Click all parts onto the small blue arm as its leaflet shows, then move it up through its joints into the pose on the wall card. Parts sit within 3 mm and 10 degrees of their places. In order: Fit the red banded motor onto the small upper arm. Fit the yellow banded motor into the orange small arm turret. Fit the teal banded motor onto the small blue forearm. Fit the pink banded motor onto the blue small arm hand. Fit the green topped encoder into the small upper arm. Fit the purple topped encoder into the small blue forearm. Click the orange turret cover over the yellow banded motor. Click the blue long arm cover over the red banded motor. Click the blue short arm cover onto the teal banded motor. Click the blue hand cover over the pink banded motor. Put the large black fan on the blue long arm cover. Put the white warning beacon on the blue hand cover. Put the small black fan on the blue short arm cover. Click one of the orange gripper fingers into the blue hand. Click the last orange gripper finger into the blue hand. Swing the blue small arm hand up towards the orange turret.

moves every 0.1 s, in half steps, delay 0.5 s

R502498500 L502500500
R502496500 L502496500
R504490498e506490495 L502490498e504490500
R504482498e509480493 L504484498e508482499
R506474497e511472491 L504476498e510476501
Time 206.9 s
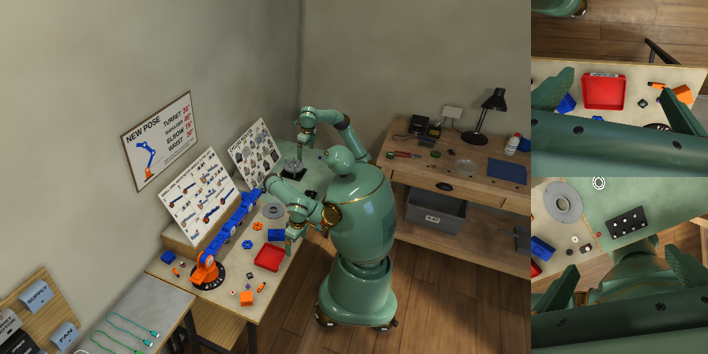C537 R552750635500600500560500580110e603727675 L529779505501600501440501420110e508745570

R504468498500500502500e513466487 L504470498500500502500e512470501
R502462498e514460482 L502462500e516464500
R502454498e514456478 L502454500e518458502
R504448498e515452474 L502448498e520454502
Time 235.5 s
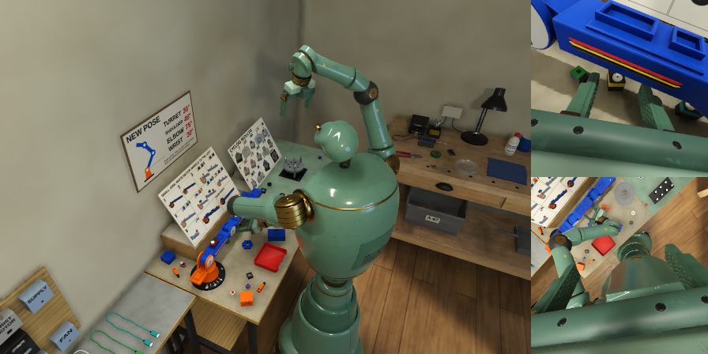C537 R528653566489598516584500554110e595636568 L465815571411542517519500598051e470744531

L541488491e523492528
L527490493e519484530
L505494493500500502500e506486515
L462506502e479502478
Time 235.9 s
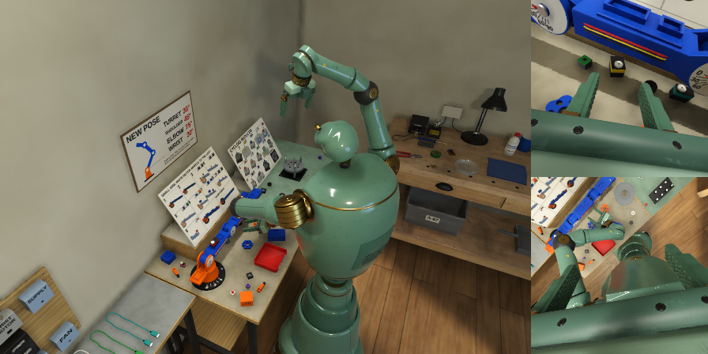C537 R528653566489598516584500554110e595636568 L475813569411543517519500598051e473747531

L427518512500500500500e461510456
L427520512
L447514510
L473504507
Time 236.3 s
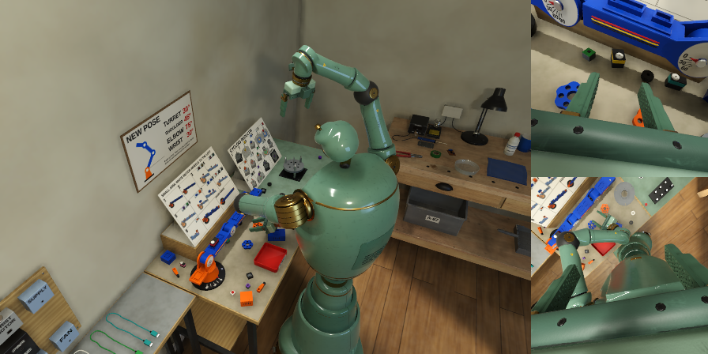C537 R528653566489598516584500554110e595636568 L480811568411542518519500598051e476744536

hold
hold
L500500498
hold
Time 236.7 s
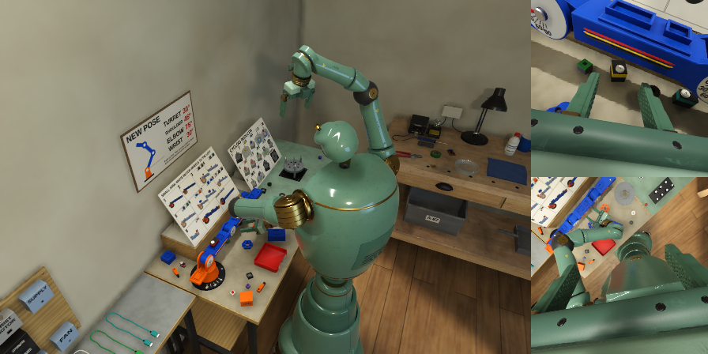C537 R528653566489598516584500554110e595636568 L467815570411542517519500598051e470745530

hold
L488516503
L475532507e503514492
L469532508500500498500e500518484
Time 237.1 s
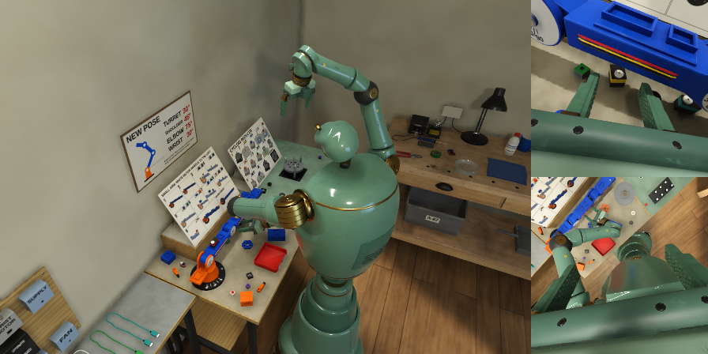C537 R528653566489598516584500554110e595636568 L465815570411542518519500598051e469744530

L466526506e496510486
L470518503e496508486
L474514503e494510485
L476512505e495506491
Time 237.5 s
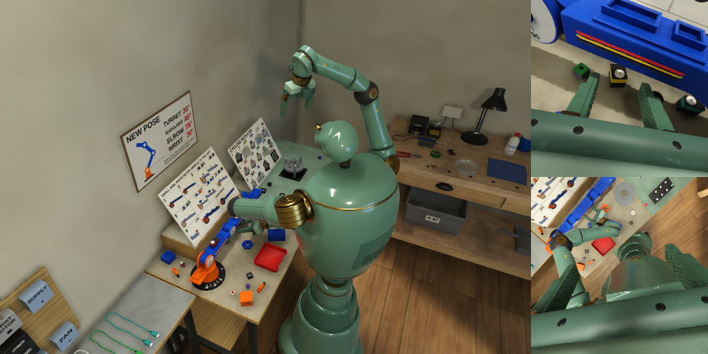C537 R528653566489598516584500554110e595636568 L463819571411542518519500598051e470746529

L478510504
L486504504
hold
hold
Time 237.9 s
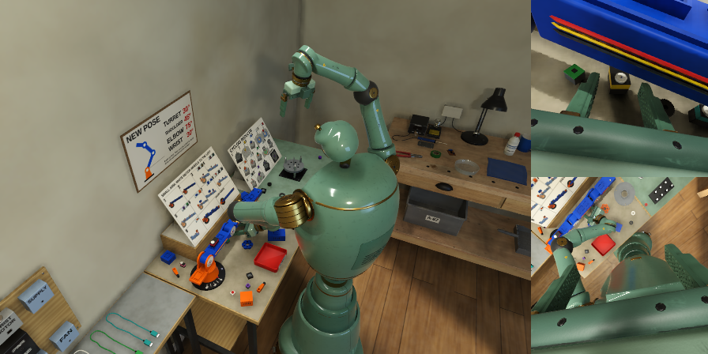C537 R528653566489598516584500554110e595636568 L456823572411542517519500598051e469748526

hold
L500498498500500500460
L500500500500500500460
L500500500500500500464
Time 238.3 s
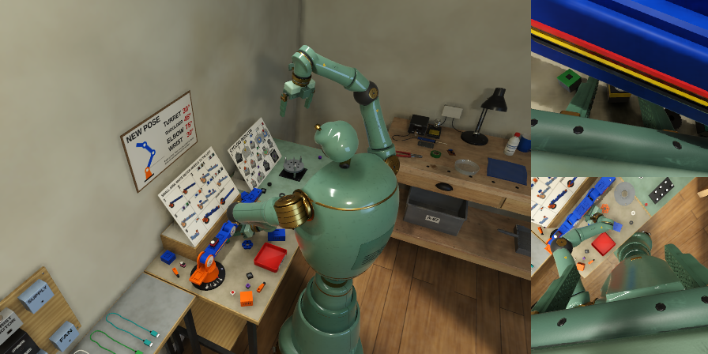C537 R528653566489598516584500554110e595636568 L453825573411542518519500598051e469749526

hold
hold
hold
hold
L502500500e499520476
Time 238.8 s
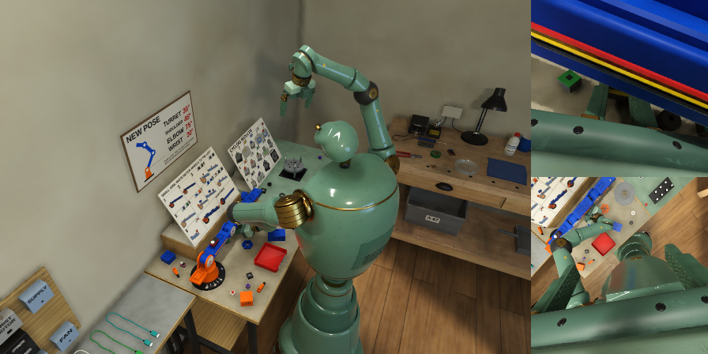C537 R528653566489598516584500554110e595636568 L453824573411542518519500598025e469749526

L504502500e501540454
Le502546447
L502500500e506546449
Le513544452
L502500500e519542454
L502500500e523540457
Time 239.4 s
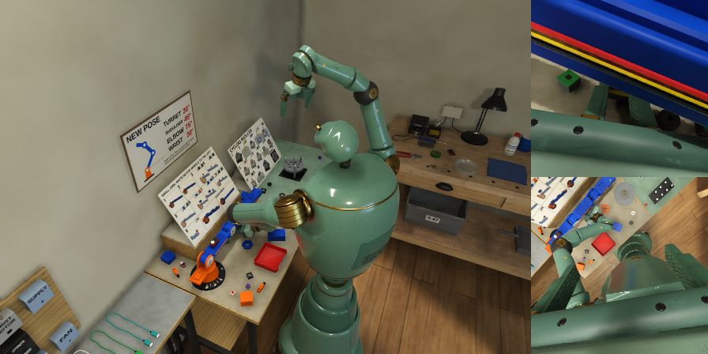C537 R528653566489598516584500554110e595636568 L453824573411543517519500598025e469753521

L502500500e526538461
Le528538463
L502500502e532536464
Le537534468
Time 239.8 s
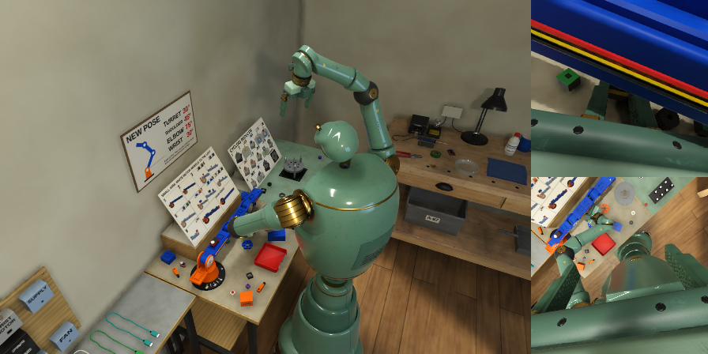C537 R528653566489598516584500554110e595636568 L453824573411543517519500598025e471762511

L502498500e541532469
L502498500e543532471
Le545530475
L510494499e540524479
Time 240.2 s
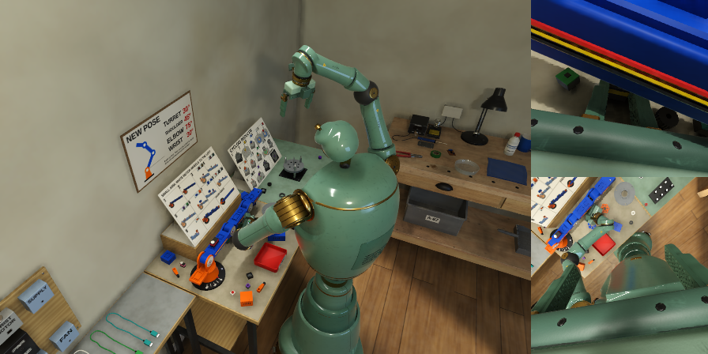C537 R528653566489598516584500554110e595636568 L453825573411542517519500598025e477770503

L526486495e530516483
L537480492502500502500
L543476491
L545476491
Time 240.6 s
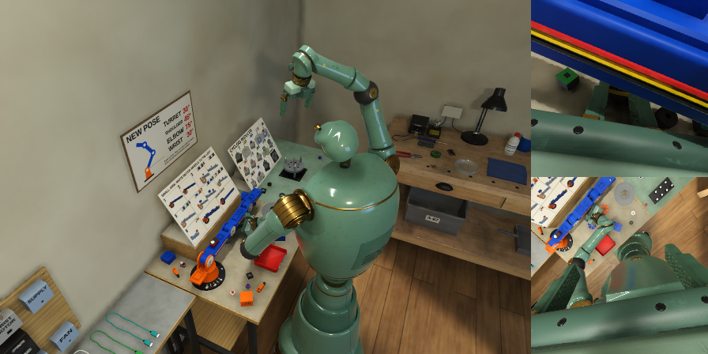C537 R528653566489598516584500554110e595636568 L453825573411543517519501598025e486777497

L545476489
L543474487
L539470486
L538458478500502498500
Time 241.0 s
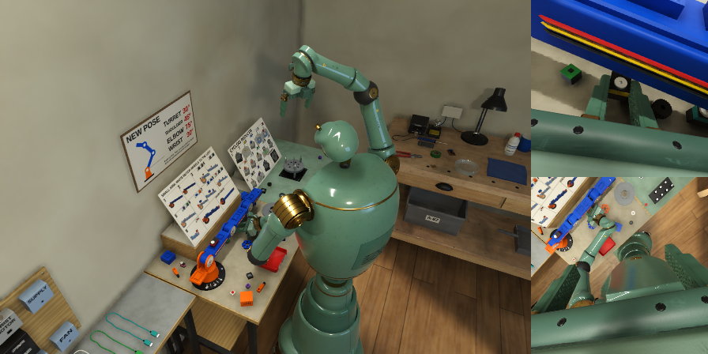C537 R528653566489598516584500554110e595636568 L459822571411542518519500598025e492780494

L538440466498504498500
L533422452496514496500
L524408441493526491500
L513406468493532489500e452482451
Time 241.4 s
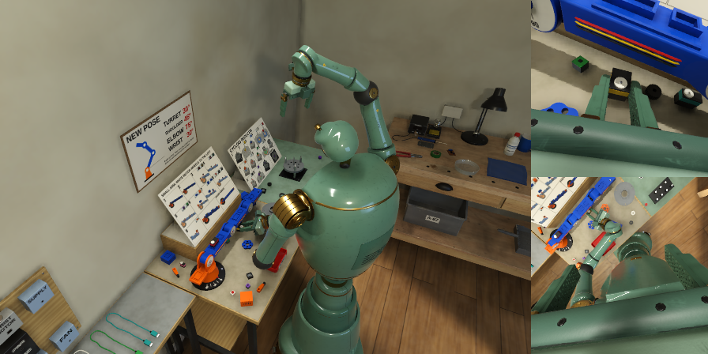C537 R528653566489598516584500554110e595636568 L468816569411542518520500598025e497782491

L505412528493532493500
L494422575493534493500
L481426597493536493500
L453438582495536492500
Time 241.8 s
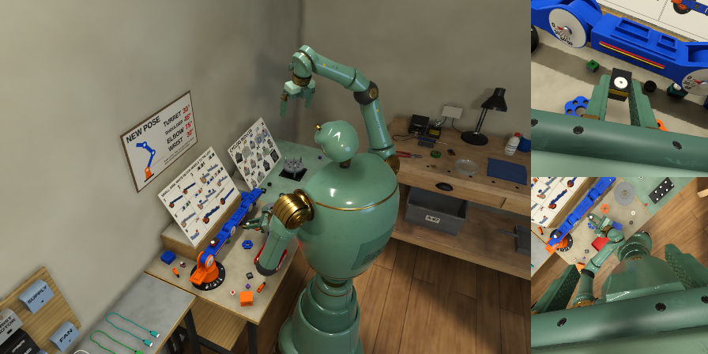C537 R528653566489598516584500554110e595636568 L476802561415546524528501596025e496782478

L415456548495534492500
L390474506497530494500
L382486473500522496500
L387494444500514496500
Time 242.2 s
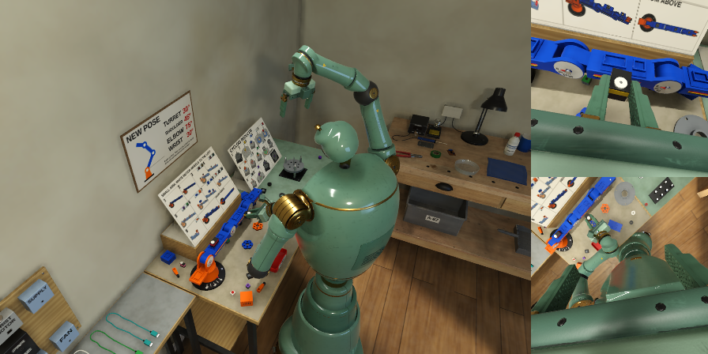C537 R528653566489598516584500554110e595636568 L476784568426554541551504586025e487778486

L397498425498510498500
L405500410498508498500
L414500399500506498500
L428500391500506498500
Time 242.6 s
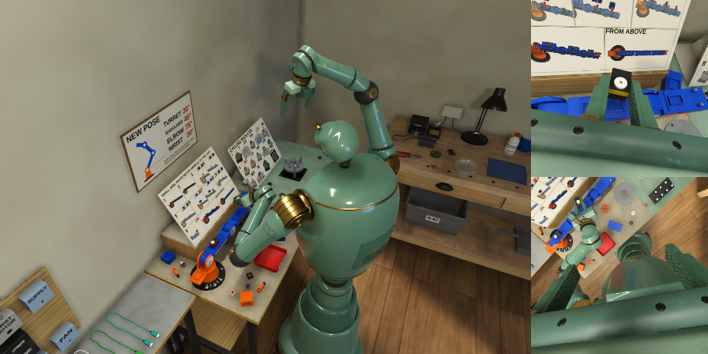C537 R528653566489598516584500554110e595636568 L457776576440558555569503572025e464762478

L441500386500506500500
L455498382500506500500
L470498379498506498500e519326488
L482498373498504498500
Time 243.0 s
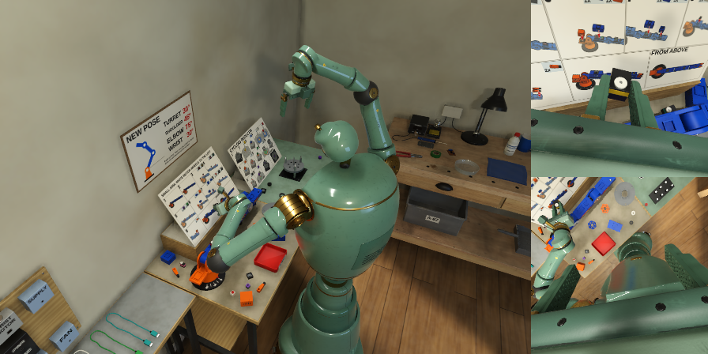C537 R528653566489598516584500554110e595636568 L436775560445559559575503567025e453735453

L492498370500504498500
L508498370500506498500
L522498375500506500500
L539500381500506500500
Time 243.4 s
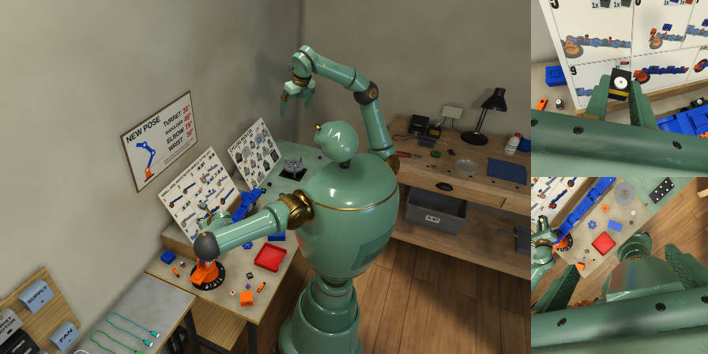C537 R528653566489598516584500554110e595636568 L424775536449559562578502562025e453694445

L552500386502508500500
L565500394502510498500
L580500403502512498500
L593498415502516498500
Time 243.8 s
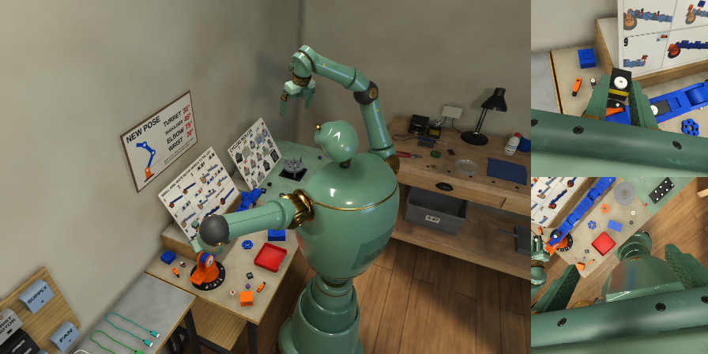C537 R528653566489598516584500554110e595636568 L424775508452560564581502559025e465680434

L605498430502522498500
L603498464504532498500
L584498515508546497500
L549498563510554497500
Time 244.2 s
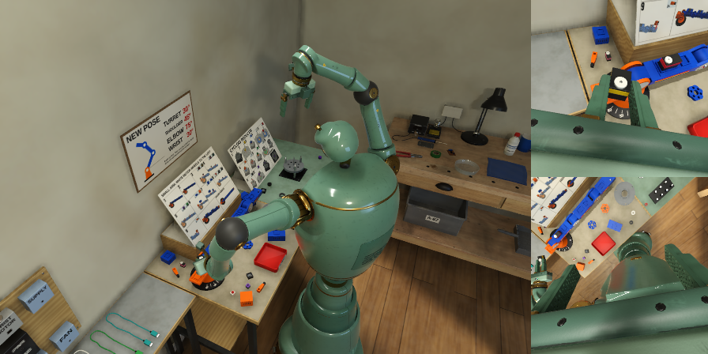C537 R528653566489598516584500554110e595636568 L435775482456561566584502554025e477673428

L507500600510552499500
L460504595510548499500
L418512557512544499500
L396530528514542500500
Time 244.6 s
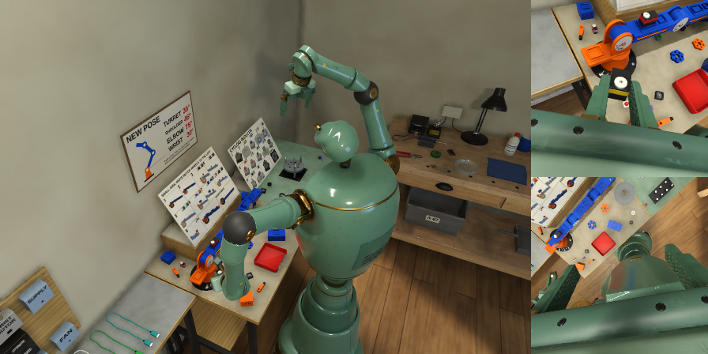C537 R528653566489598516584500554110e595636568 L456775470470561573593500538025e477669430

L397550517514540500500
L409568514514538500500
L423582515516536500500
L443578512514530500500
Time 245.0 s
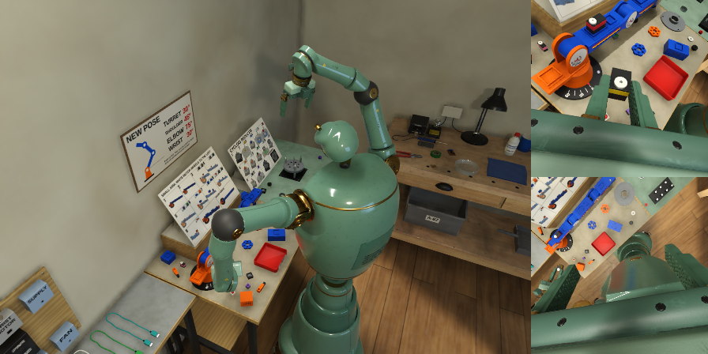C537 R528653566489598516584500554110e595636568 L454776487501557582600497500025e466676436

L461560508510522501500
L477536507506512501500
L493514507504506502500
hold
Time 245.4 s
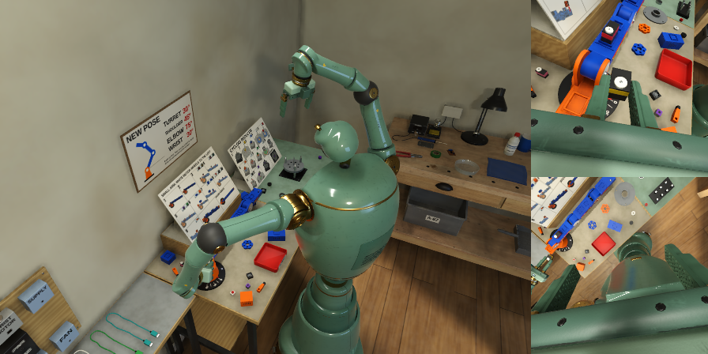C537 R528653566489598516584500554110e595636568 L433787491527548583595498470025e454704441

hold
hold
hold
L490506501498500502500
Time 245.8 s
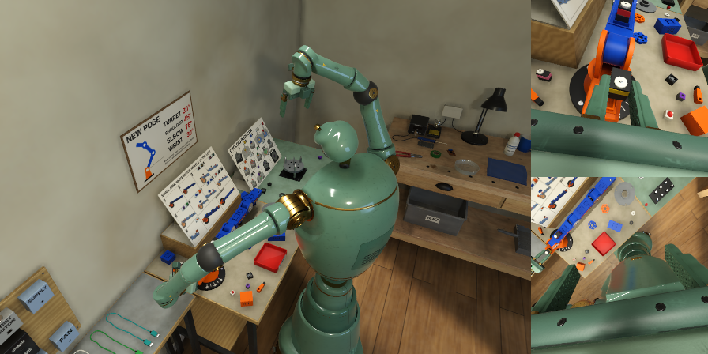C537 R528653566489598516584500554110e595636568 L425799492539543582590500457025e453722445

L480512502
L484514502498500502500
L492512501
L498510500
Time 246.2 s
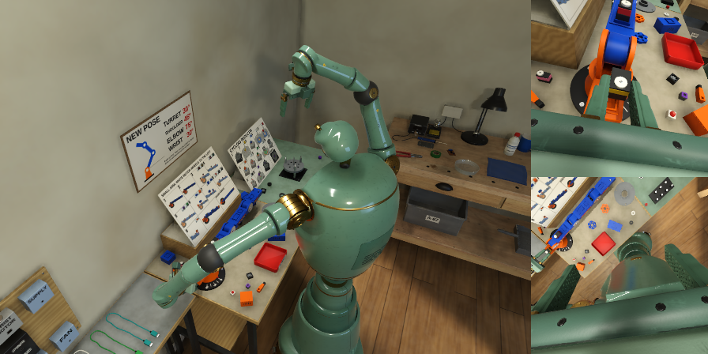C537 R528653566489598516584500554110e595636568 L425799492539542582590500457025e453722446

L502508500
L502508502
L502506504
L502506502
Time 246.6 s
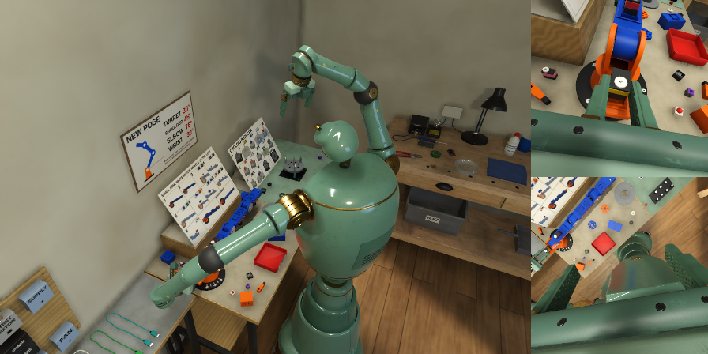C537 R528653566489598516584500554110e595636568 L422802492539544581590501457025e453727448

L500508502
L500510502
L500510502
L500512502
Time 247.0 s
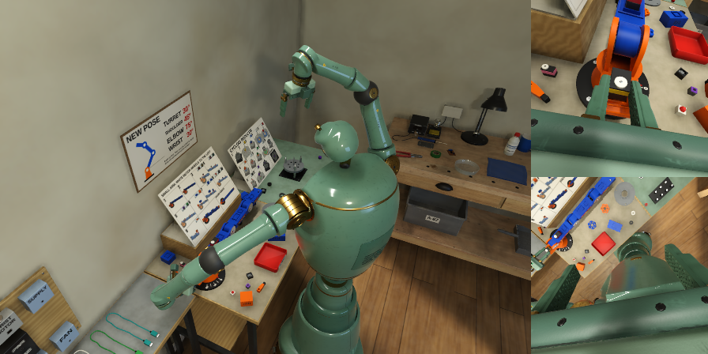C537 R528653566489598516584500554110e595636568 L422803493538544581590501457025e453729448

hold
L500510502
L500506502
hold
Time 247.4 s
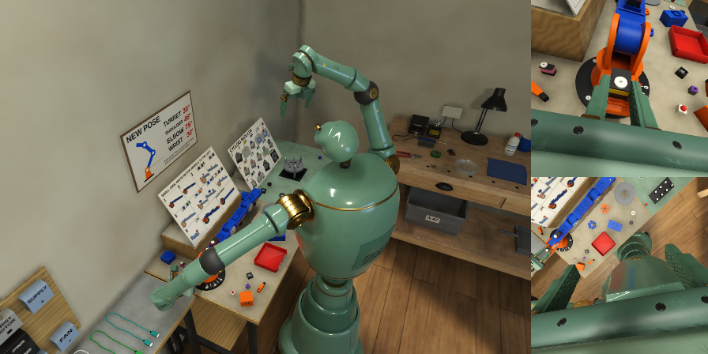C537 R528653566489598516584500554110e595636568 L422804492539544581590501457025e453731449

hold
hold
L500506502500500502528
hold
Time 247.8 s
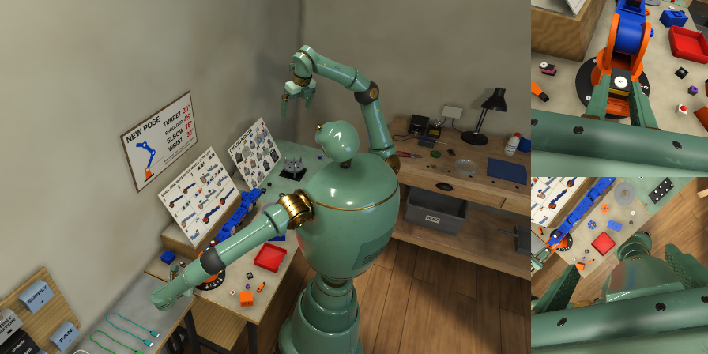C537 R528653566489598516584500554110e595636568 L422804492539543581590501457025e453731449

hold
hold
hold
hold
hold
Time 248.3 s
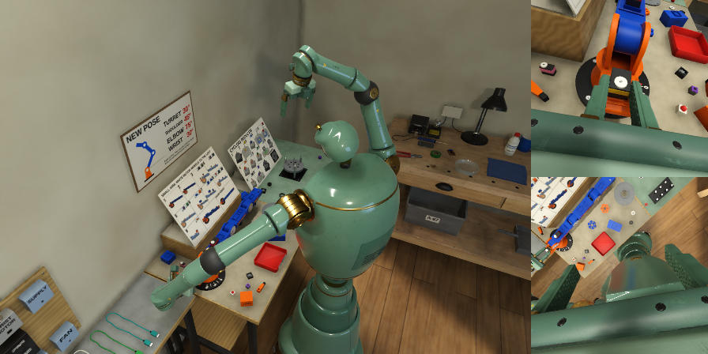C537 R528653566489598516584500554110e595636568 L423805493539543581590501457052e453731450

hold
hold
Le507508491
hold
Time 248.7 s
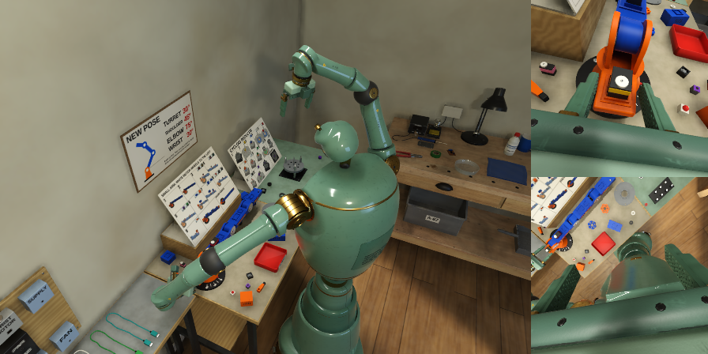C537 R528653566489598516584500554110e595636568 L422805493538544581590501457053e453731449

Le509510491
L500492502
L502476500
L504456502
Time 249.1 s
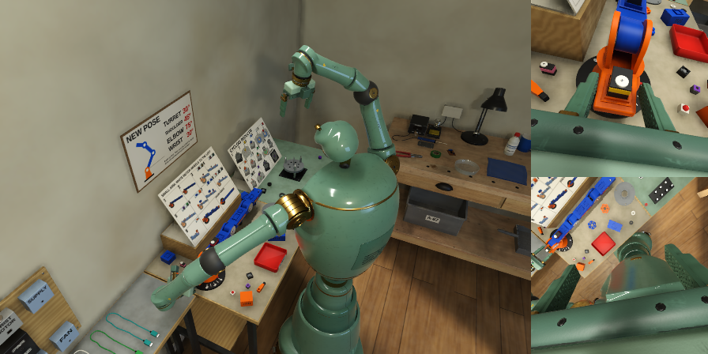C537 R528653566489598516584500554110e595636568 L422805493538544581590501457053e454732449

L509446507
L514436521498492500500
L525424540494480501500
L536422556490470501500
